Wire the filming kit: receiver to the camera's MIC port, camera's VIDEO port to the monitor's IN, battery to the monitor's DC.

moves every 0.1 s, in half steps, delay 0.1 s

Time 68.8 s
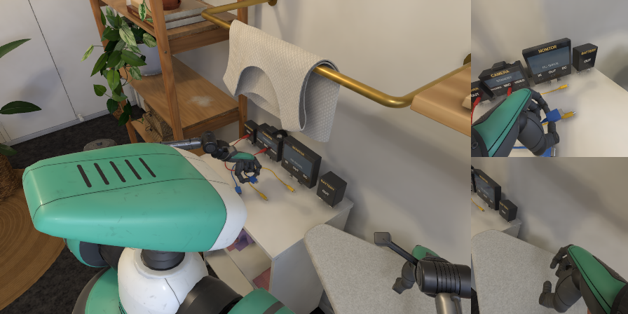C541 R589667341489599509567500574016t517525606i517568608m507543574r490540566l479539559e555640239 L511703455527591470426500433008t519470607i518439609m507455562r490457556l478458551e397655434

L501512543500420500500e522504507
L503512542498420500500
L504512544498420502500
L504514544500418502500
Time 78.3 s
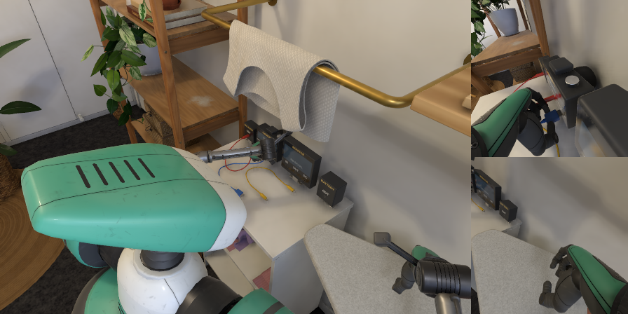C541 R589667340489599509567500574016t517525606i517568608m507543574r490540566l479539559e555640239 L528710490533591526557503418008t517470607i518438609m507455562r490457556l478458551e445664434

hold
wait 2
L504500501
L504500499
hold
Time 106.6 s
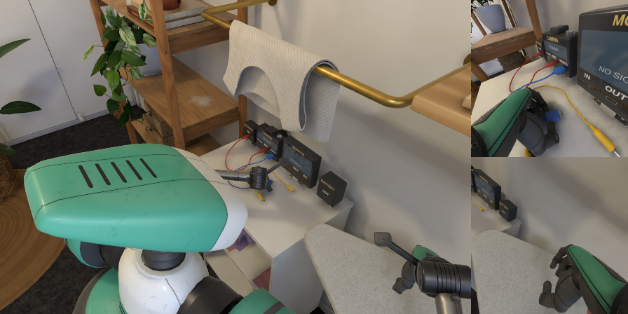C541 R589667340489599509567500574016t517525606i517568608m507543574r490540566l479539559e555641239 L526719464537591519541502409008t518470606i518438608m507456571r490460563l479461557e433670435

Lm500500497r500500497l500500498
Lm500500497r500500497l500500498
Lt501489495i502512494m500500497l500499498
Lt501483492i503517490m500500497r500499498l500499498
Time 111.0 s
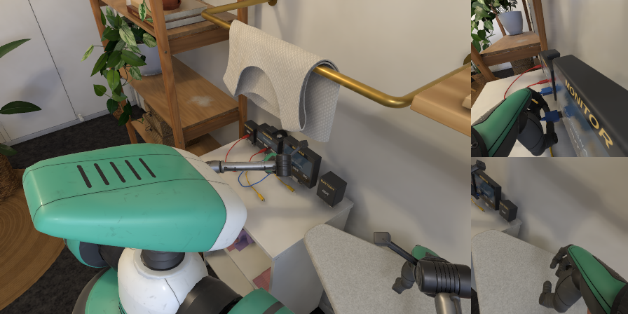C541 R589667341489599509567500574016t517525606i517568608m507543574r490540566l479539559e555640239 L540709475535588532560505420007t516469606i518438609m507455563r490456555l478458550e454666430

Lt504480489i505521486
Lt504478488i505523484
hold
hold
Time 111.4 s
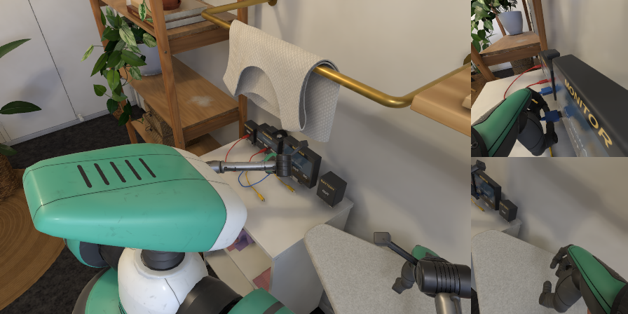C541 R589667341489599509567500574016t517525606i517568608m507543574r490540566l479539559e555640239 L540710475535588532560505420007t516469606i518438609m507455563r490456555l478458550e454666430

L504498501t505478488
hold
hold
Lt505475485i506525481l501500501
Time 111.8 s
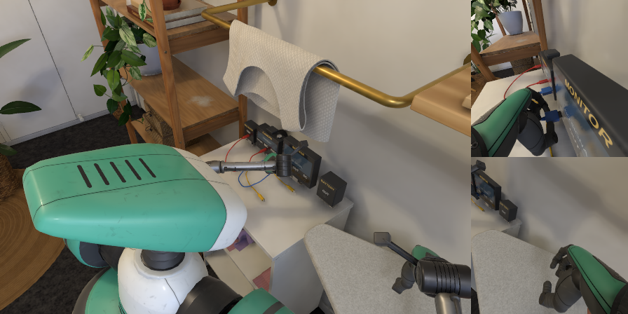C541 R589667340489599509567500574016t517525606i517568608m507543574r490540566l479539559e555640239 L540710475535588532560505420007t516469606i518438609m507455563r490456555l478458550e454666430

Lt506472482i507528478
L506500501t506471481i507528477
L506502499
L506502499
L509502502500500500500
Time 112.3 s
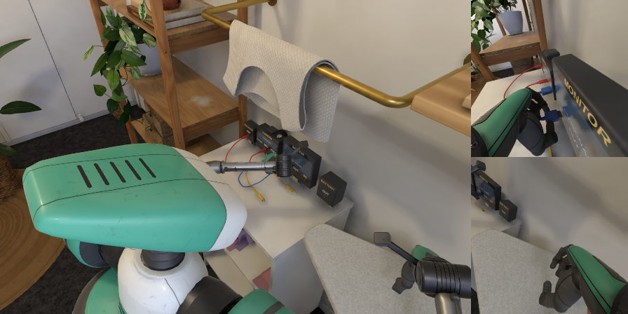C541 R589667340489599509567500574016t517525606i517568608m507543574r490540566l479539559e555640239 L540710475536588532560505420007t516468606i518437609m507455563r490456555l478458551e454666430

L511502504
L513500503
L515498505500500500500
hold
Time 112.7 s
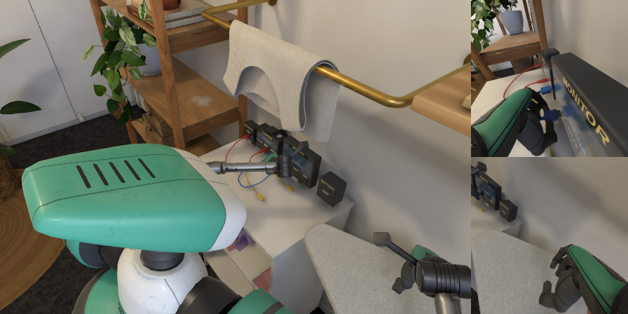C541 R589667340489599509567500574016t517525606i517568608m507543574r490540566l479539559e555640239 L540710475535588532560505420006t516467606i518437609m507455563r490456555l478458551e455667429

hold
hold
L511494504502500500500
hold
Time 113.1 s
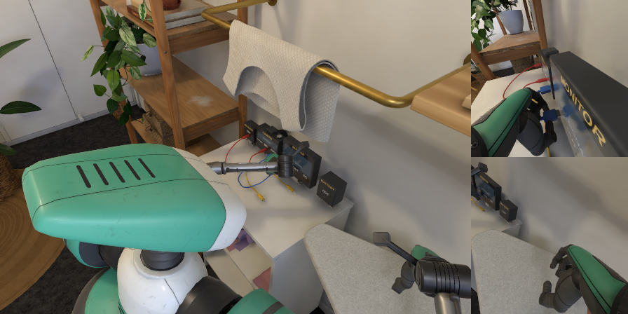C541 R589667340489599509567500574016t517525606i517568608m507543574r490540566l479539559e555640239 L541711475535588532561505421006t515467605i518437608m507455563r490456555l478458551e456667429

hold
hold
hold
hold
L511492502
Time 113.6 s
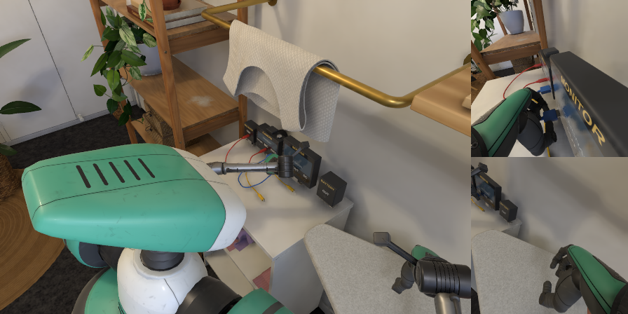C541 R589667340489599509567500574016t517525606i517568608m507543574r490540566l479539559e555640239 L541711475535588533561505421006t515467606i518437608m507455563r490456555l478458551e456667429

L508492500504502501500
L508492500505502503500
L510492500505500503500
L511492502500500498500
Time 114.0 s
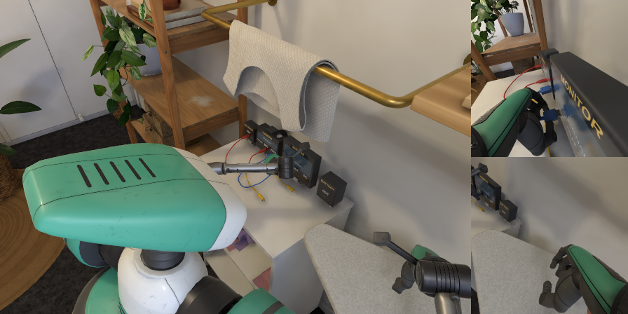C541 R589667341489599509567500574016t517525606i517568608m507543574r490540566l479539559e555640239 L541711475534588534561507421006t516467606i518437608m507455563r490456555l478458551e456667429

L513492503492502493500
hold
L515492505
L515492505502502500500
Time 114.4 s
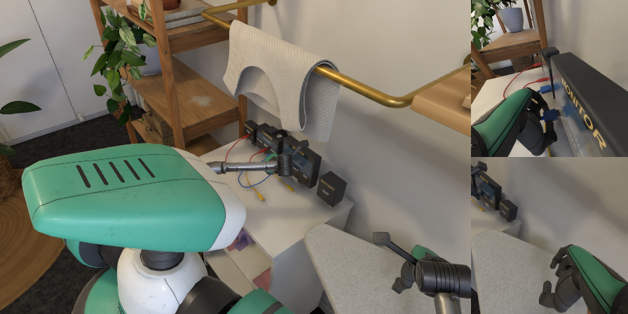C541 R589667341489599509567500574016t517525606i517568608m507543574r490540566l479539559e555640239 L541711475536588531561503421006t516466605i518437608m507455563r490456555l478458551e456667429

L517492504504502501500
hold
hold
L515492505
hold
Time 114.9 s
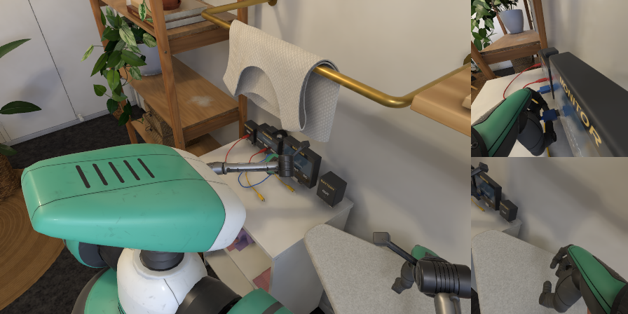C541 R589667340489599509567500574016t517525606i517568608m507543574r490540566l479539559e555640239 L541711475535588532561504421005t515466605i518437608m507455563r490456555l478458551e456667428

hold
hold
L511492502497502495500
L508492500492502492500
L508492500490502492500
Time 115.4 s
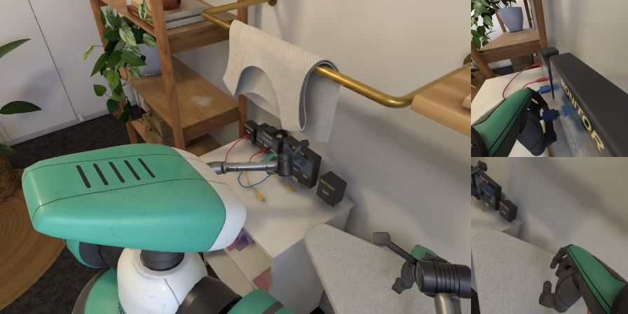C541 R589667340489599509567500574016t517525606i517568608m507543574r490540566l479539559e555640239 L541710475537588530561501421005t516466605i518437608m507455563r490456555l478458551e456667429

L508492500490502492500
L508494500492502493500
L510494500495502495500
L511494502
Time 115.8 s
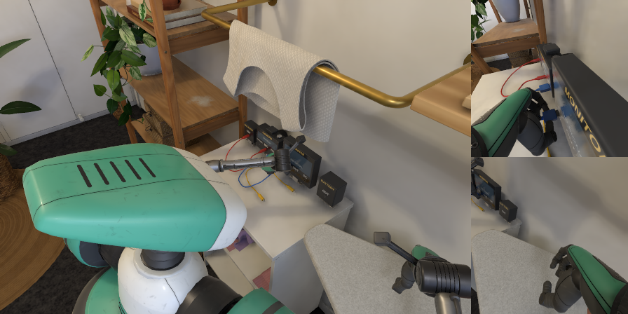C541 R589667341489599509567500574016t517525606i517568608m507543574r490540566l479539559e555640239 L541710475541588524561493421005t516466605i518437608m507455563r490456555l478458551e454667430

L513494503502502502500
L513494503505502503500
L513494503504500501500
L513494503504500501500
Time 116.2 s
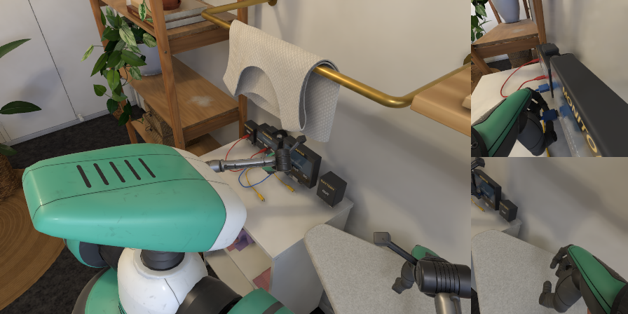C541 R589667340489599509567500574016t517525606i517568608m507543574r490540566l479539559e555640239 L542710475540588525561494421005t516466605i518437608m507455563r490456555l478458551e454667429

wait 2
L513492501
L515490501
L517490502
L519488504
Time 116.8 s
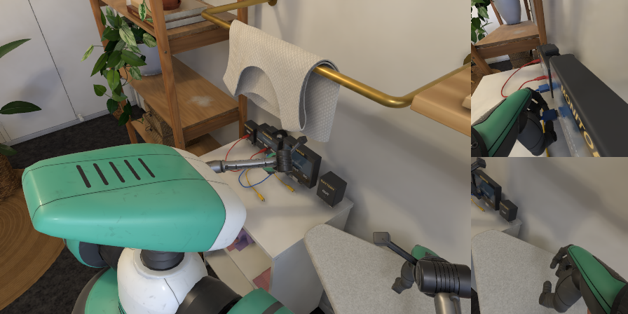C541 R589667341489599509567500574016t517525606i517568608m507543574r490540566l479539559e555640239 L542710475540588526562496421005t516466605i518437608m507455563r490456555l478458551e455667429

L520488506
L522488507
L522488507
hold
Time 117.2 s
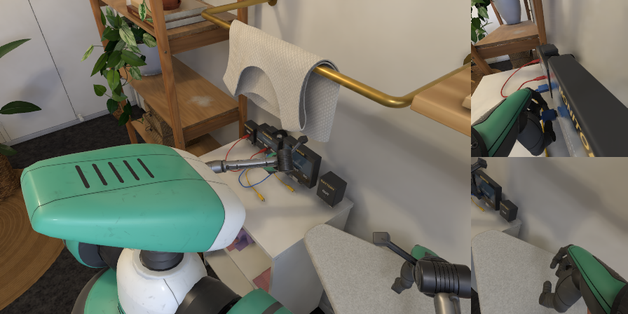C541 R589667340489599509567500574016t517525606i517568608m507543574r490540566l479539559e555640239 L542710475539588526562495421005t514465605i518436608m507455563r490456555l478458551e456667429

hold
L520490506496502499500
L519490504491502498500
L516492500491502498500
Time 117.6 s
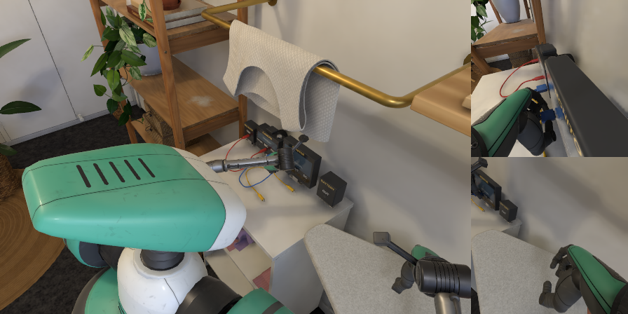C541 R589667341489599509567500574016t517525606i517568608m507543574r490540566l479539559e555640239 L543710476540589524562493422005t515465605i518436608m507455563r490456555l478458551e457667428

L514492499494504499500
L515492501501504506500
L515492501506502509500
L515492501508502508500e521484493
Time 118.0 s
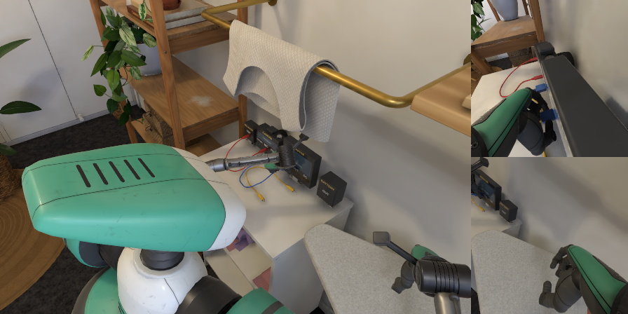C541 R589667341489599509567500574016t517525606i517568608m507543574r490540566l479539559e555640239 L544710476539590521562491422005t515465605i518436607m507455563r490456555l478458551e458666428

L515492503505502505500e516484497
L515490503498502500500
L515490503495502497500
L517490502
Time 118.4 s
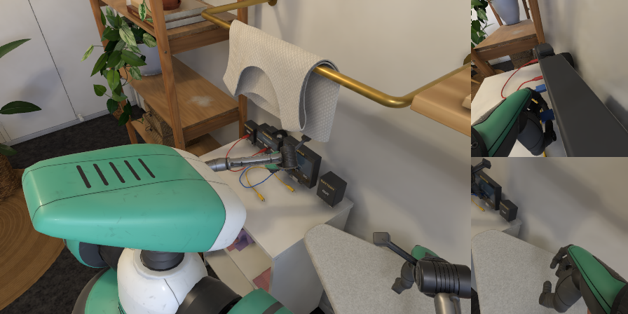C541 R589667340489599509567500574016t517525606i517568608m507543574r490540566l479539559e555641239 L544710476535591522562494422005t515465605i518436607m507455563r490456555l478458551e460664427

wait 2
L517492502
L517494502
L515496503502504500500
hold
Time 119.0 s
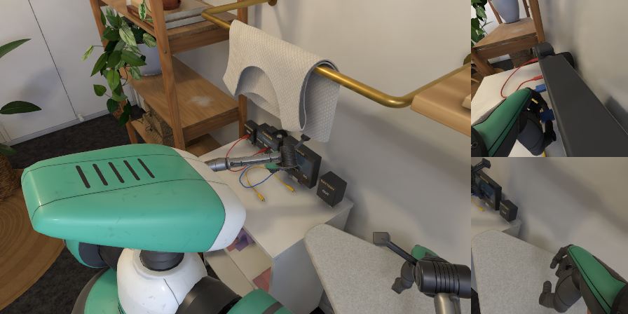C541 R589667340489599509567500574016t517525606i517568608m507543574r490540566l479539559e555641239 L544710476536591521562493422005t515465605i518436607m507455563r490456555l478458551e460664427

L511498502502504502500
L504498501
L498498500
L494498499500502502500
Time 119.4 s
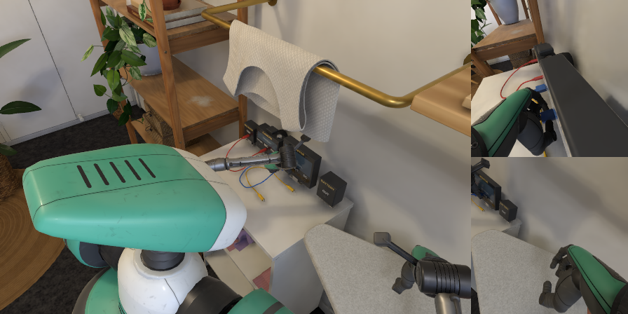C541 R589667340489599509567500574016t517525606i517568608m507543574r490540566l479539559e555641239 L543710476536591522561495421005t516465605i518436607m507455563r490456555l478458551e459665428

hold
hold
hold
L496500499
L495500497t504474482i507530480
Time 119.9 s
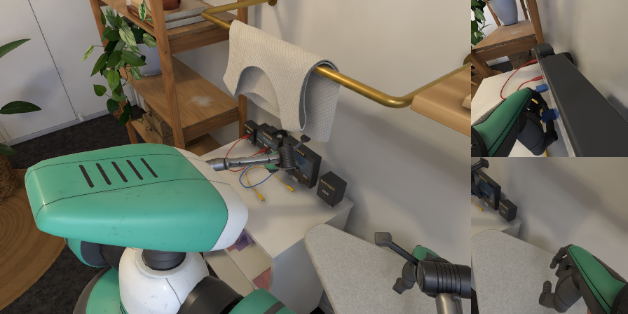C541 R589667340489599509567500574016t517525606i517568608m507543574r490540566l479539559e555641239 L543711475536591522560495420005t517466605i518436607m507455563r490456555l478458551e458665429

L493500497
hold
hold
L496500501t501485492i503517492
L499500504t499500500i500501500
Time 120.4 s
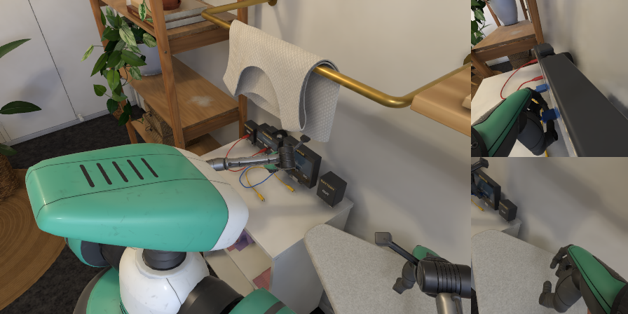C541 R590667341489599509567500574016t517525606i517568608m507543574r490540566l479539559e555641239 L543711475536591522560495420005t518466606i518437607m507455563r490456555l478458551e457665429

Lt500501500i500499500
L498500502t501501500i500498500
Lt501501499i500498499
Lt501502499i500497499
Lt500507500i499494500m500501504r500502504l500501503
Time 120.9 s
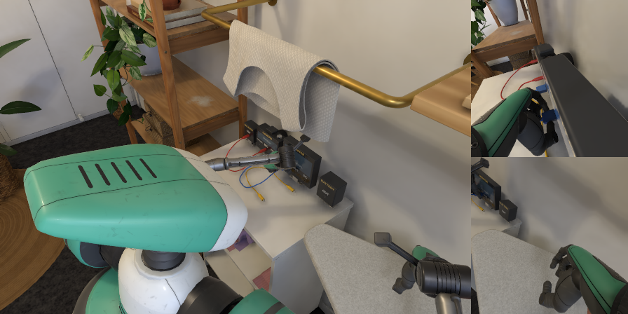C541 R589667340489599509567500574016t517525606i517568608m507543574r490540566l479539559e555641239 L543710476536591522561495421009t517468606i518435608m507455563r490456555l478458551e458665428

L498498500t500508500i499497500m500502507r500501503
Lt500507501m500502507r500502507l501502506
Lt500501500i500501500m499501507r500501503l501501504
L500496498t500498500l500500503
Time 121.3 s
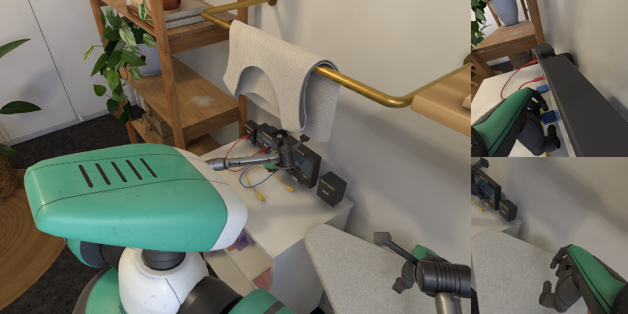C541 R589667341489599509567500574016t517525606i517568608m507543574r490540566l479539559e555641239 L542710476536591522561495421018t517477606i517431607m507457569r490458559l478460554e457665429

L497492497m500499503r500500502l500500502
L490480494
L483470487m500500501
L469464478500504500500m500500501r500500502l500500501
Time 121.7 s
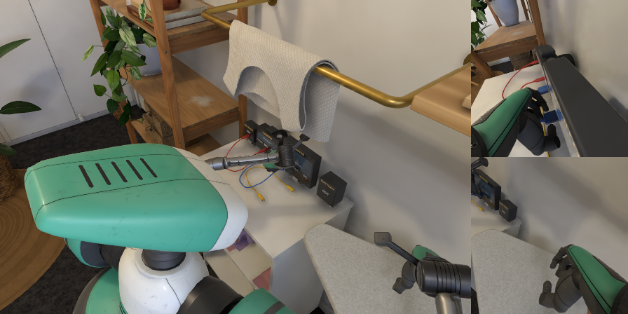C541 R589667341489599509567500574016t517525606i517568608m507543574r490540566l479539559e555641239 L542708475536591522561495421016t517475606i517431607m506456573r490459563l478460558e456665429

L456464469500510500500
L453474465500524502500
L457488464500542502500r500501501l501501501e414498527
L464500465502560502500e401494524
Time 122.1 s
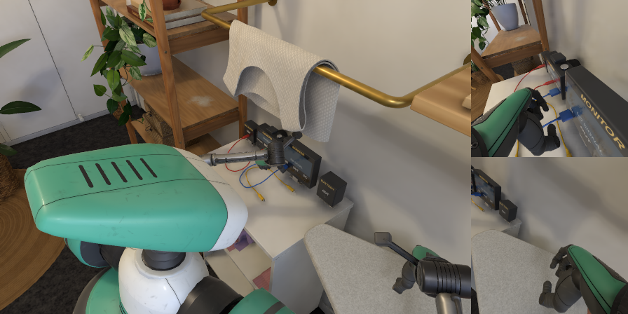C541 R589667341489599509567500574016t517525606i517568608m507543574r490540566l479539559e555641239 L535702470537591520556495418016t517475606i517431607m506456574r490459565l478460559e445665434

L470506468502572502500r500501501e397494516
L477508468500578502500e400492510
Rr500500501 L479510470500580500500e404490503
L479512472502580498500e413488496
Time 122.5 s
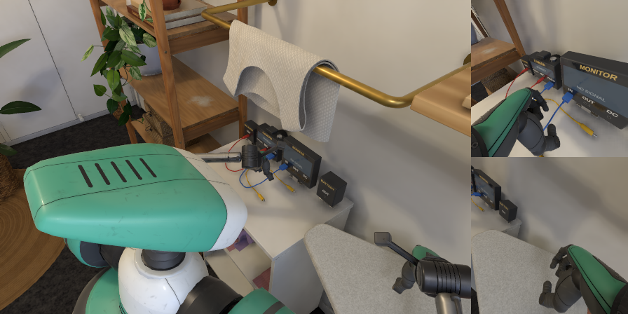C541 R589667341489599509567500574016t517525606i517568608m507543574r490540566l479539559e555641239 L528702461541591500506497400016t517475606i517431607m506456574r490460566l479461560e424663438

L478512472502580498500e425484494
L478516472502580498500e439484493
L479518472502578498500
L482520473503574497500
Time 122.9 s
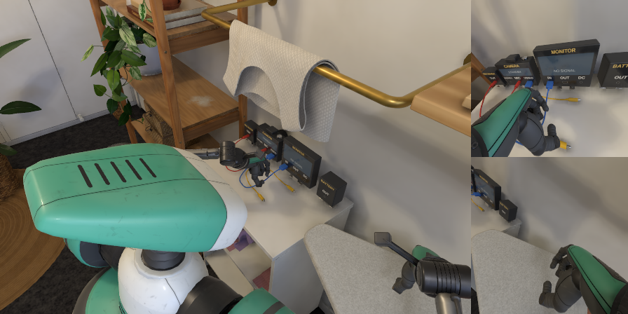C541 R589667341489599509567500574016t517525606i517568608m507543574r490540566l479539559e555640239 L523704455536591480456498410016t517475606i517431607m506456574r490460566l479461560e408660437

L485524477503568497500
L490528484502550498500
L494532491500530498500
L497526497500514498500
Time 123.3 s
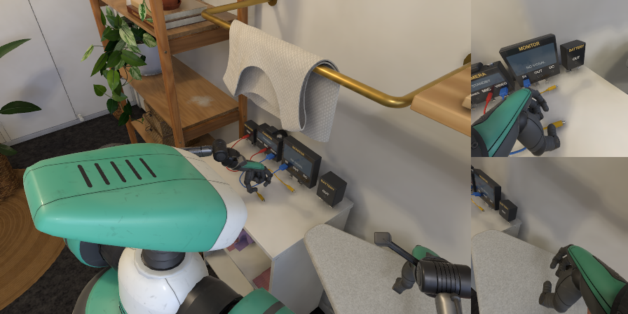C541 R589667341489599509567500574016t517525606i517568608m507543574r490540566l479539559e555640239 L519710449522592467417500445016t517475606i517431607m506456574r490460566l479461560e405660436

L500514500
hold
hold
hold
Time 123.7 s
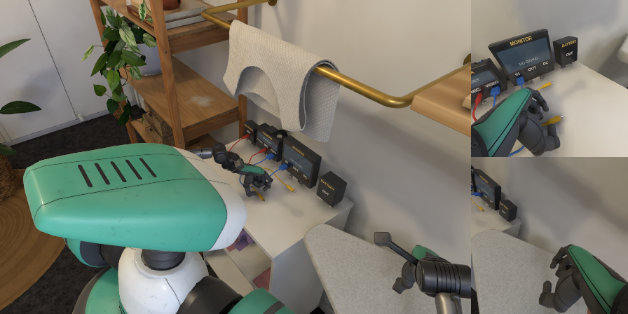C541 R589667341489599509567500574016t517525606i517568608m507543574r490540566l479539559e555640239 L518714448520591464412501453016t517475606i517431607m506456574r490460566l479461560e405662436

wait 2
L500502500t500497500i500502500
L502504500500496500500t500493498i501507498m500500499r500500499l500499499
L502508500t500499500i500502500m499500500r499500500l500499500
L502510500t501496499i501504499m500500499
L500510502t501487495i502512494m500500498r500499498l500500498
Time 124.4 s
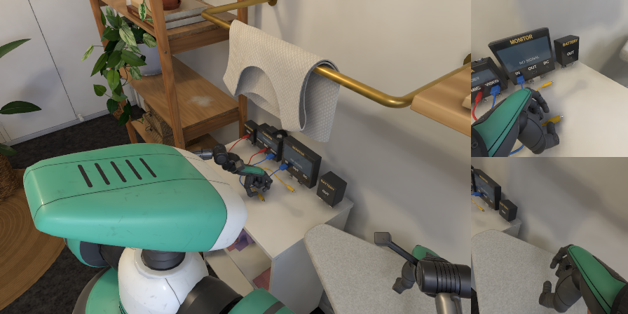C541 R589667341489599509567500574016t517525606i517568608m507543574r490540566l479539559e555640239 L519715448520591465413501451009t517470605i518436606m506456574r490460565l479461559e405662436

L500510502t500500501i500500501m500500501r500500501l500501500
L500510500t500495499i501506499m500500499r500500499l500500499
L500510498t500508503i499493504m500500502r500500501l500500501
L498510500r500500501
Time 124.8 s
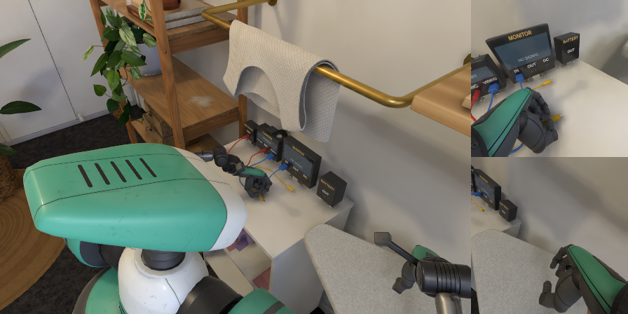C541 R589667341489599509567500574016t517525606i517568608m507543574r490540566l479539559e555640239 L519718448520591465413501451001t518465604i519440605m506457573r490460565l479461559e406663435

L498510500
L500510500
L500510500
L500512500
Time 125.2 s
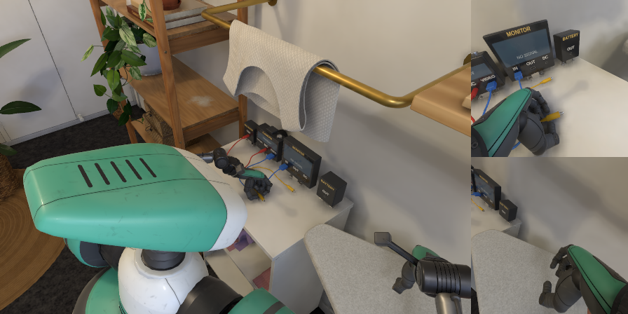C541 R589667341489599509567500574016t517525606i517568608m507543574r490540566l479539559e555640239 L519720448520591465413501451010t518471606i518436608m506457574r490460566l478461559e406664435

L500498500t499500501
hold
hold
hold
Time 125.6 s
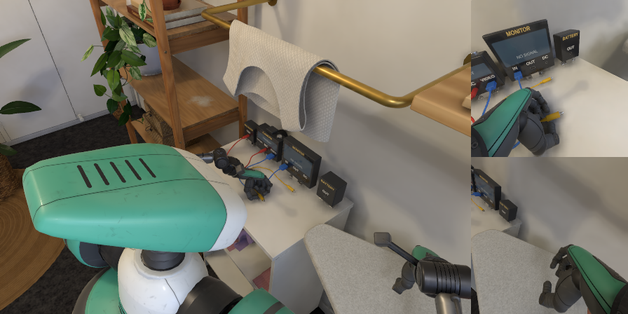C541 R589667341489599509567500574016t517525606i517568608m507543574r490540566l479539559e555640239 L519720448520591465413500451010t518471606i518435608m506457574r490460566l478461559e406664435

hold
hold
hold
Lt500495500i500504500
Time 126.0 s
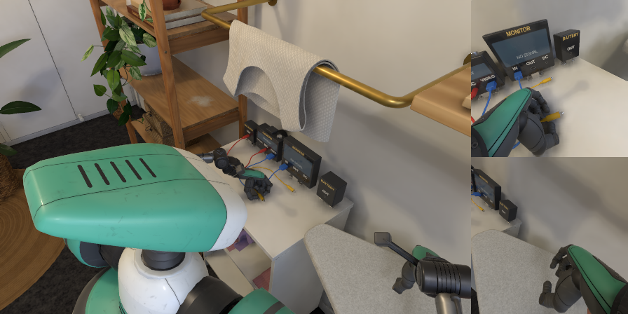C541 R589667340489599509567500574016t517525606i517568608m507543574r490540566l479539559e555640239 L519720448520591465413501451010t518471606i518435608m506457574r490460566l478461559e406664435

Li500505500
Li500505500
Li501505500
Lt500499500i501505500
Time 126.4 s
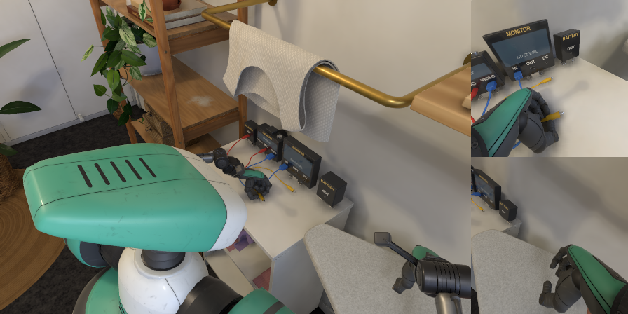C541 R589667341489599509567500574016t517525606i517568608m507543574r490540566l479539559e555640239 L519720448520591465413501451003t518467606i518440608m506457574r490460566l478461559e406664435

Lt500499500i501505500
Lt500500499i500502499
Lt500497498i500504498m500500498r500500498l501500499
Lt501494497i501507496m500500497r500500497l501500497
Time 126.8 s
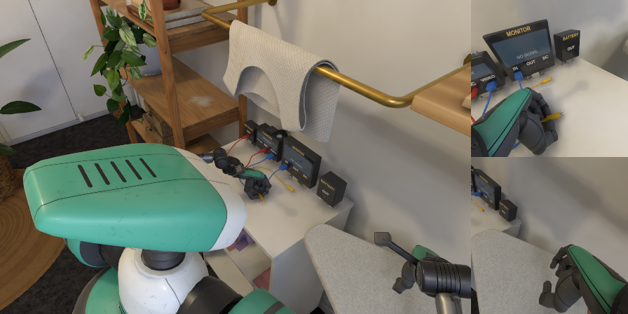C541 R589667341489599509567500574016t517525606i517568608m507543574r490540566l479539559e555640239 L519720448520591465413501451001t518466607i519443608m506457574r490460566l478461559e406664435

L500500498m500500497
Lt500494498m500500497r500500497
Lt500493497m500500497r500500497l501500498
Li501506497m500500497l501500498
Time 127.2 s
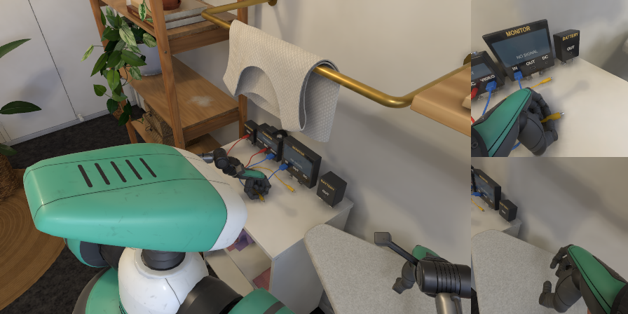C541 R589667341489599509567500574016t517525606i517568608m507543574r490540566l479539559e555640239 L519720448520591465413501451000t518466606i519444608m506457571r490460563l479461557e406664435

Lm500500497r500500497l500500498
Li501507497m500500497l500500498
Lt501490495i502509495m500500497r500499497l500500498
L500496498t501487494i502512493m500500497l500499498
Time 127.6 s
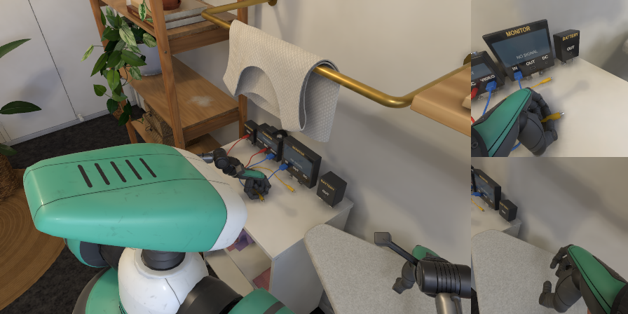C541 R589667341489599509567500574016t517525606i517568608m507543574r490540566l479539559e555640239 L519720448520591465413501451000t518466606i519444608m506456567r490460560l479460554e406664435

L504490489m500500497r500499498
L509478476m500499498r500499498l500499499
L515472456t502489495i499510495m500499498l500499499
L522476432500500502500t502493497i498506497l500499499
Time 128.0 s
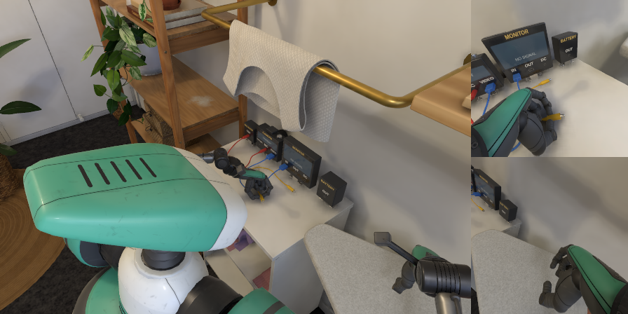C541 R589667341489599509567500574016t517525606i517568608m507543574r490540566l479539559e555640239 L520718445520591465413501451000t516465607i522445608m506456564r490459558l478459552e406664435

L530484412m500499499r499499499l500499499
L535492400
L535496396498500500500t502491495i500508495r500498499
L531494397498498500500
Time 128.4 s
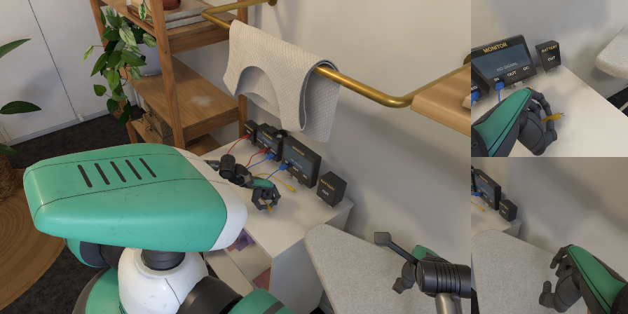C541 R589667341489599509567500574016t517525606i517568608m507543574r490540566l479539559e555640239 L526714428520592465413500451001t517466607i520445608m506455562r490458556l478458551e410665436

L517494398498494502500t501492495e534518499
L492492399500486502500t501490495i501509495e520516496
L469490406500476502500t501489495i501510494
L453490414498468502500t501488494i501511493
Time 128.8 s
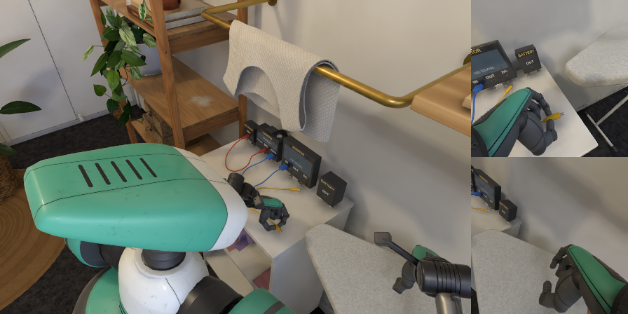C541 R589667341489599509567500574016t517525606i517568608m507543574r490540566l479539559e555640239 L530712406521592466416499446001t517466607i520445608m506455562r490457556l478458551e417669435

L454490430498460502500t501487493i502512492
L473490463497448503500
L495494497493438506500
L513496524488430509500e570528485
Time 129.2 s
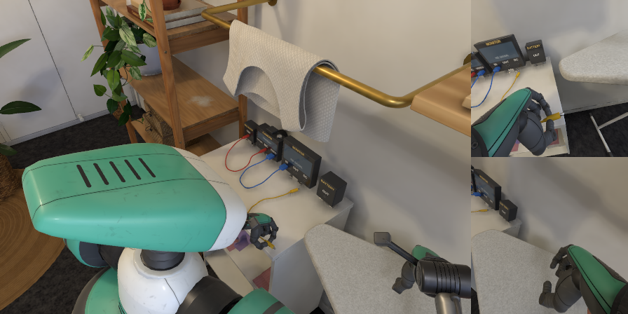C541 R589667340489599509567500574016t517525606i517568608m507543574r490540566l479539559e555640239 L522709392531591473436498423000t517465606i519445608m506455562r490457556l478458551e419676432

L525498542486426509500e578522483
L533498548487424507500e579522477
L537498549486426503500e576520473
L548500553484432501500
